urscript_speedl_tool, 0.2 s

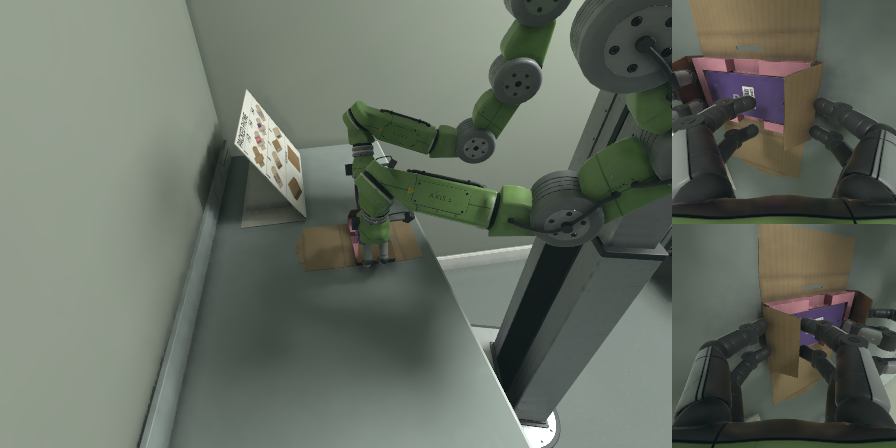R 58 598 799, 6 86 -51, 9 -51 -86, 32, tips 19 -24 147, 18 24 147, -18 24 147, -18 -25 146. L 53 604 656, -3 94 34, 9 34 -94, 60, tips 18 38 139, 18 -37 139, -18 -38 139, -18 39 139. Base. Camera 643, -3 63 78, 100 5 0

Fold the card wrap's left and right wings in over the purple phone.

speedl(in_tool([-0.002, 0.043, -0.006, -0.09, -0.01, 0.00]), a=5) # right
rq_move(192) # right
set_thumb([-0.005, 0.005, 0.001]) # right
set_index([0.000, 0.000, 0.000]) # right
set_middle([0.000, 0.000, 0.000]) # right
set_ring([0.000, 0.006, -0.002]) # right
speedl(in_tool([-0.003, -0.045, -0.022, 0.19, -0.01, 0.00]), a=5) # left
rq_move(137) # left
set_thumb([0.000, -0.003, 0.006]) # left
set_index([0.000, 0.000, 0.000]) # left
set_middle([0.000, 0.000, 0.000]) # left
set_ring([0.000, 0.000, 0.000]) # left
set_base([0.000, 0.000, 0.00])
